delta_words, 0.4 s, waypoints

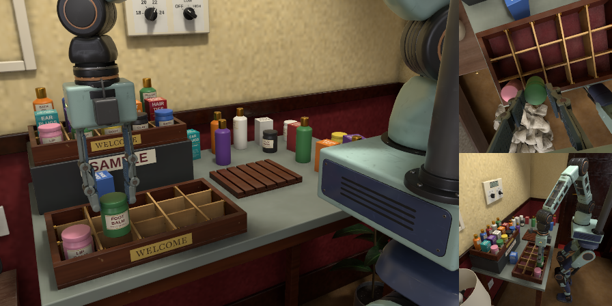R -198 268 575, 0 100 0, 88 0 47, 44. Base. Camera 1192, -1 33 94, 100 2 0

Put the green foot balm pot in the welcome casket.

R right 1 down 36 near 1 tipaway 0 close 4 B500500500
